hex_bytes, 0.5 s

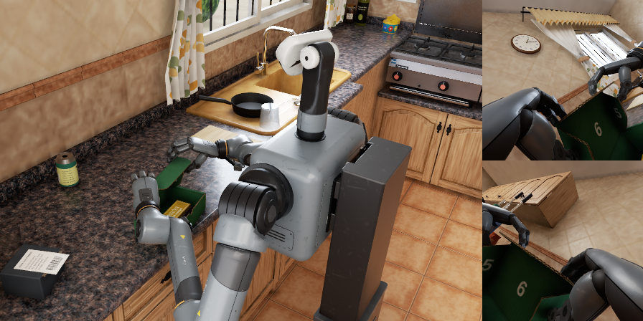R -173 799 1345, -78 59 -19, -58 -80 -13, 42, tips 17 17 124, 26 76 125, 6 75 124, -15 71 121. L -239 797 1181, -23 61 76, 18 80 -58, 48, tips 17 -15 123, 27 -80 125, 6 -80 125, -15 -79 121. Base. Camera 1866, 2 50 87, 100 -4 0

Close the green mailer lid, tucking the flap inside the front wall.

83B79A8277407B373693980080080080080080080080080080080080080183F84883C88598B7C38048187FD800800800800800800800800800800800800
